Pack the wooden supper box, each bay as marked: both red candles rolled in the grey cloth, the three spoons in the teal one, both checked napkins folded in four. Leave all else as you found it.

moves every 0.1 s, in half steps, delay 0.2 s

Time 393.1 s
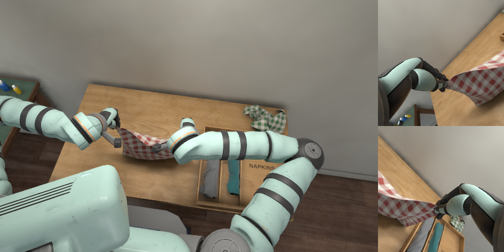C561 R504672337501600504513496599000t514541604i518546607m504531600e576634307 L448672344500600504488504401000t513458603i519456606m503465603e371631330

R504508498496500500500 L494510499496500500500
R504510498496500502500 L496512500496500502500
R502512500494500501500 L498512504496500502500
R502514504494500499500 L499514506494500501500
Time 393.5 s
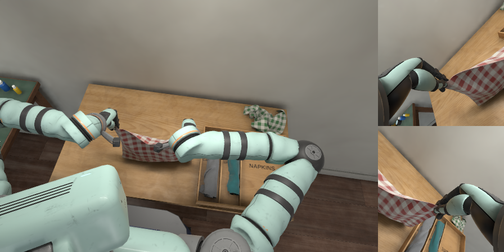C561 R505675337500600500513499599000t514541604i518546607m504531600e577636305 L446675345500600500487500401000t513458603i519456606m503465603e369633329

R501518508494500499500 L501518508494500501500
R501520512494500501500 L503518512494500499500
R503518516494500501500 L503518514494500499500
R503518516496500502500 L503520516496500502500
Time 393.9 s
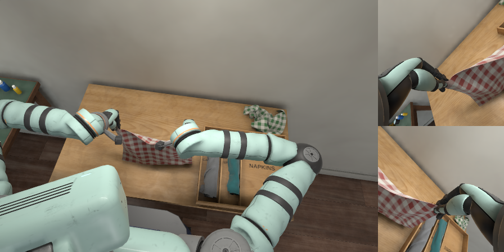C561 R506679339500600496513504599000t514541604i518546607m504531600e576639305 L446679347499600496487496401000t513458603i519456606m503465603e369635329

R503520516496500500500 L502520518496500502500i496523488
R502522518496500500500 L502520518496500500500
R502522520496500502500 L502520520496500500500
R504520522496500502500 L502522522496500500500
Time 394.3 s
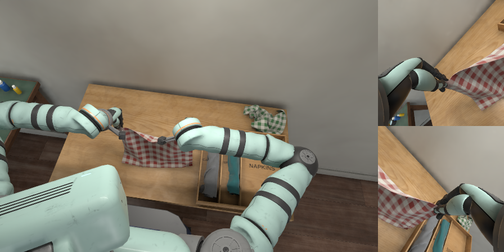C561 R506684344499600491513509599000t514541604i518546607m504531600e576644305 L447684351499600492487492401000t513458603i519456606m503465603e370640329

R504522524496500500500 L502522524496500500500
R502522526496500500500 L504522526496500500500
R504522526 L504522526496500502500
R504522526498500502500e490528499 L504522526
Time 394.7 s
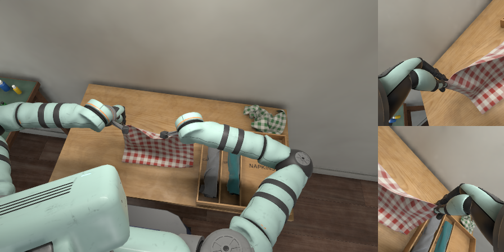C561 R507690350499599487513513598000t514541604i518546607m504531600e575649305 L448690357498599488487488402000t513458603i519456606m503465603e371645329

R504522526498500502500 L504522526498500500500
R504524526498500500500 L503522528
R503524528 L503524528498500500500
R503524530498500500500 L503524530
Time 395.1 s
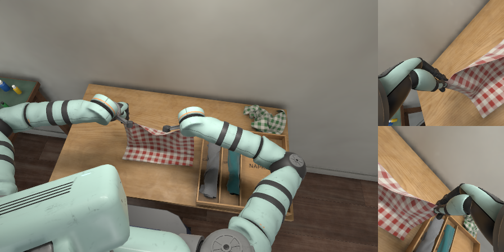C561 R508695355498599485513515598000t514541604i518546607m504531600e573653305 L449695363498599485487485402000t512458603i519456606m503465603e373647330

R503524530 L503524530
R505524531 L503524530500500500500
R505522529500500500500 L503522528498500500500
R503522528498500502500 L505522529
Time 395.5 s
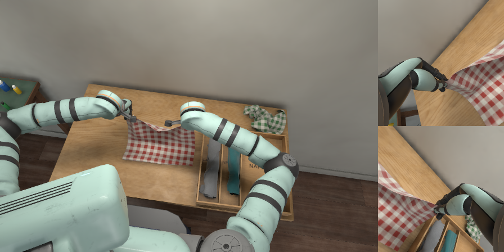C561 R509702364498599484513517598000t514541604i518546607m504531600e570657306 L449702371497599484487484402000t512458603i519456606m503465603e377652330

R503524530 L503524530
R505526531 L503526532
R505526533 L503526532
R505528535 L505526533
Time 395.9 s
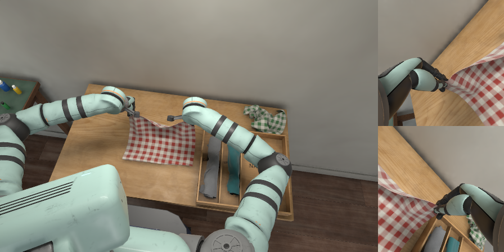C561 R510708371498598482513518597000t514541604i518546607m504531600e566660308 L451708379498598483487483402000t512458603i519456606m503465603e381656331

R503528532 L505526533
R505526533 L503526532
R503522528 L503524530
R504520524 L504520526
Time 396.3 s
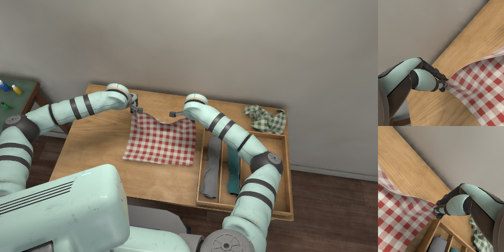C561 R511715379498598482513518597000t514541604i518546607m504531600e561663309 L452715386498598483487483402000t512458603i519456606m503465603e386659332

R502516520 L502516520
R501510516 L503510514
R501504506 L501504506
L500498500
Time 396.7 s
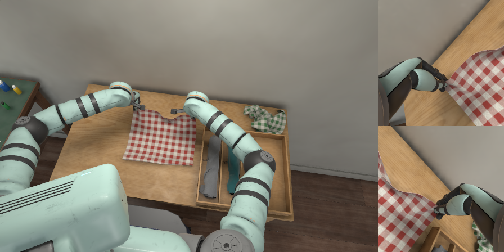C561 R512719384498598482513518598000t514541604i518546607m504531600e558664311 L452719391498598483487483402000t512458603i519456606m503465603e389661332

hold
R500496498
Lt504476486
hold
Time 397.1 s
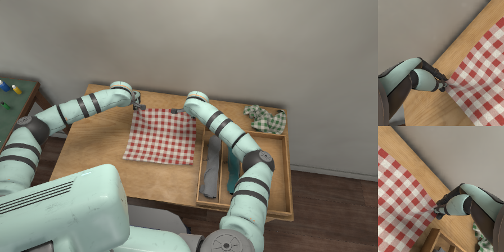C561 R512719384498598483513518598000t514541604i518546607m504531600e557664311 L452719392498599483487483402000t512458603i519456606m503465603e390661332

hold
hold
hold
hold
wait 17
